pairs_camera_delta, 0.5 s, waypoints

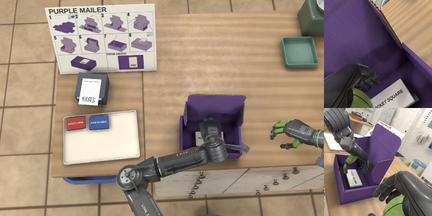R 414 117 1260, -36 38 85, -70 -71 3, 32, tips 15 24 124, 21 70 125, 4 70 125, -13 71 122, -27 73 110. L 194 109 1376, 0 34 94, -3 94 -34, 67, tips 15 -6 124, 22 -88 125, 5 -88 126, -12 -88 122, -28 -89 109. Base. Camera 2286, 0 -37 -93

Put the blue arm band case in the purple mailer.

R: position x=+0 y=+0 z=+0 grip=+1 thumb thumb_x=+0 thumb_y=+0 thumb_z=+0 index index_x=+0 index_y=+0 index_z=+0 middle middle_x=+0 middle_y=+1 middle_z=+0 ring ring_x=+0 ring_y=+0 ring_z=+0 little little_x=+0 little_y=+0 little_z=+0 | L: position x=-60 y=+32 z=-67 rotation rx=+0.0 ry=+0.1 rz=+0.2 grip=-3 thumb thumb_x=+0 thumb_y=-2 thumb_z=+0 index index_x=+0 index_y=+2 index_z=+0 middle middle_x=+0 middle_y=+1 middle_z=+0 ring ring_x=+0 ring_y=+2 ring_z=+0 little little_x=+0 little_y=+0 little_z=+0 | base forward=+0 left=+0 turn_left=+0.0
